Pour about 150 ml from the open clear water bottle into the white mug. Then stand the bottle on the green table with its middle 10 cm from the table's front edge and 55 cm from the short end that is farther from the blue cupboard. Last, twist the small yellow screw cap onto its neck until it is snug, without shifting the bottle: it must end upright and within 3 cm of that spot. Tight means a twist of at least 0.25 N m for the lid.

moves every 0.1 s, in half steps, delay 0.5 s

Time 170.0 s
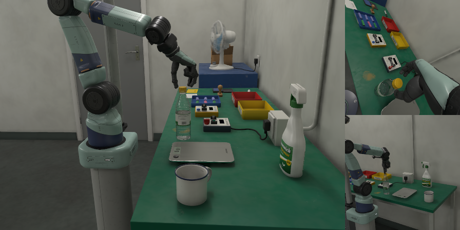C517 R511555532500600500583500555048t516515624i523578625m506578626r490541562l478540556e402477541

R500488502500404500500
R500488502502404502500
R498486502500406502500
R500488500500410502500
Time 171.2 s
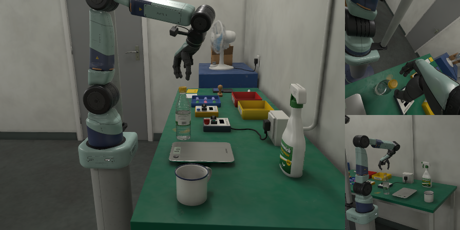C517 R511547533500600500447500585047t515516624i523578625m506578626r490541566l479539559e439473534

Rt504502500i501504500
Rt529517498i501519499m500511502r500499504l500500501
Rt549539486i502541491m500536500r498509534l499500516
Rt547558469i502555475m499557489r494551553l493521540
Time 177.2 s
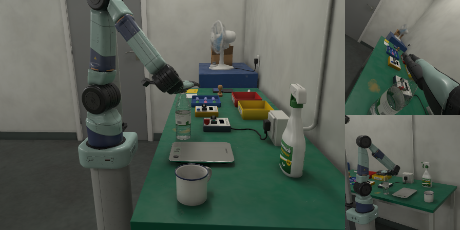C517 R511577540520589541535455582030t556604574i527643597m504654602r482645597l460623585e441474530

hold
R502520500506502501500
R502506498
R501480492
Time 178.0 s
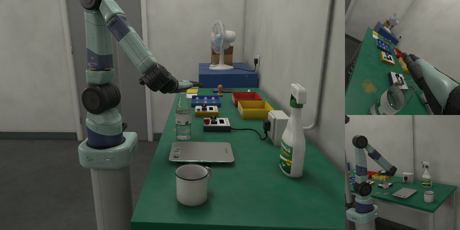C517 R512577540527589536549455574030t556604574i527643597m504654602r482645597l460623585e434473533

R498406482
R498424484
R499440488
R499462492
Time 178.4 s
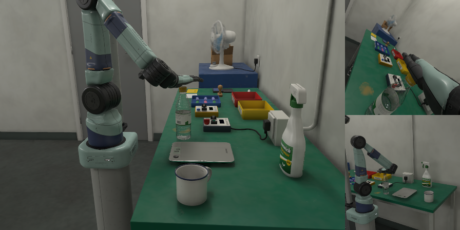C517 R512569538527588538550453573030t556604574i527643597m504654602r482645597l460623585e430473535

hold
hold
hold
hold
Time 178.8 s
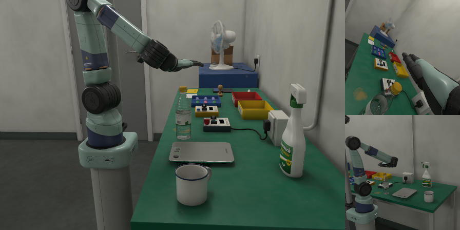C517 R512553534527588538550453573030t556604574i527643597m504654602r482645597l460623585e419473540

hold
hold
hold
hold
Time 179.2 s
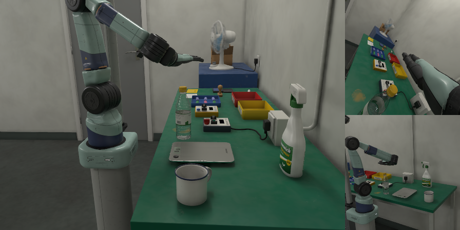C517 R512550534527588538550453573030t556604574i527643597m504654602r482645597l460623585e418473540

hold
hold
hold
hold
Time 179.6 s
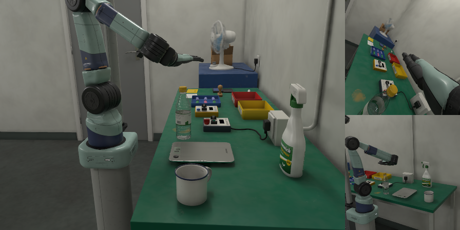C517 R512550534527588538550453573030t556604574i527643597m504654602r482645597l460623585e418473540

hold
hold
hold
hold
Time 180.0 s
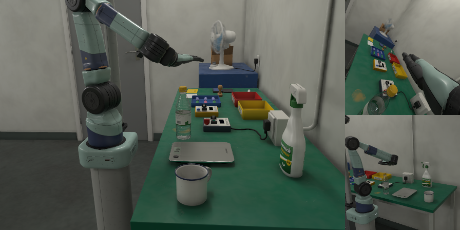C517 R512550534527588538550453573030t556604574i527643597m504654602r482645597l460623585e418473540

hold
hold
hold
hold
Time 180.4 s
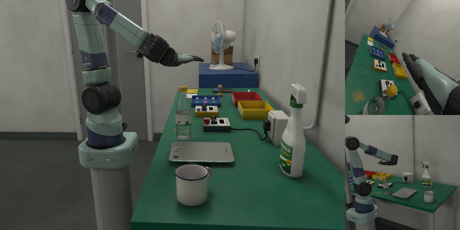C517 R512550534527588538550453573030t556604574i527643597m504654602r482645597l460623585e418473540

done
